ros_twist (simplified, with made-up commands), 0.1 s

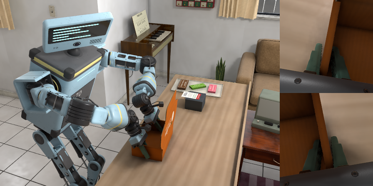R 557 -145 27, 54 -10 -83, 7 -98 16, 19. L 545 95 28, 53 17 -83, 7 -99 -16, 18. Base. Camera 942 -1133 935, -35 81 -47, 92 38 -2

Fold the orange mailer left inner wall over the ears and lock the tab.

right_twist: {linear: {x: 0.000, y: 0.003, z: 0.017}, angular: {x: 0.01, y: 0.00, z: 0.04}}
right_gripper: {position: 0.036}
left_twist: {linear: {x: -0.004, y: -0.002, z: 0.017}, angular: {x: 0.00, y: 0.00, z: 0.00}}
left_gripper: {position: 0.036}
cmd_vel: {linear: {x: 0.000, y: 0.000}, angular: {z: 0.00}}
